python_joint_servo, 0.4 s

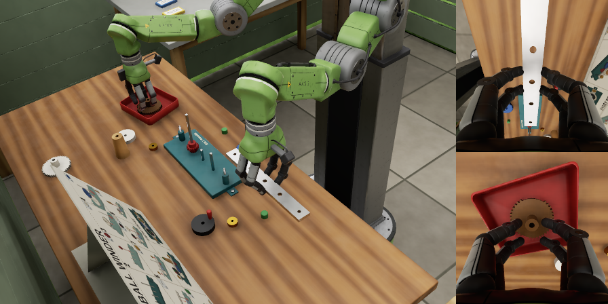R joints 19 -4 41 64 135 127 26, 483 -339 886, 0 0 -100, 1 100 0, 30, tips 18 -23 147, 18 23 147, -18 22 146, -18 -22 146. L joints 14 -12 65 66 74 -164 -119, 477 292 1015, 0 0 -100, 100 0 0, 23, tips 18 20 146, 18 -20 146, -18 -20 146, -18 19 146. Torso joints 807. Base. Camera 907 908 1780, -37 -65 -67, -82 57 -10
right.servo_j([0.339, -0.065, 0.713, 1.122, 2.358, 2.215, 0.454])
right.gripper.move(0.030)
right.move_thumb(0.018, -0.023, 0.147)
right.move_index(0.018, 0.023, 0.147)
right.move_middle(-0.018, 0.022, 0.146)
right.move_ring(-0.018, -0.022, 0.146)
left.servo_j([0.238, -0.214, 1.126, 1.153, 1.297, -2.860, -2.084])
left.gripper.move(0.023)
left.move_thumb(0.018, 0.020, 0.146)
left.move_index(0.018, -0.020, 0.146)
left.move_middle(-0.018, -0.020, 0.146)
left.move_ring(-0.018, 0.019, 0.146)
torso.move(0.807)
base.move(0.000, 0.000, 0.000)

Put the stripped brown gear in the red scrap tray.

right.servo_j([0.326, -0.140, 0.953, 1.118, 2.155, 2.506, 0.263])
right.move_index(0.018, 0.024, 0.146)
left.servo_j([0.238, -0.215, 1.129, 1.152, 1.299, -2.861, -2.083])
left.gripper.move(0.008)
left.move_thumb(0.018, -0.005, 0.135)
left.move_index(0.019, 0.017, 0.124)
left.move_middle(-0.017, 0.017, 0.125)
left.move_ring(-0.017, -0.017, 0.126)
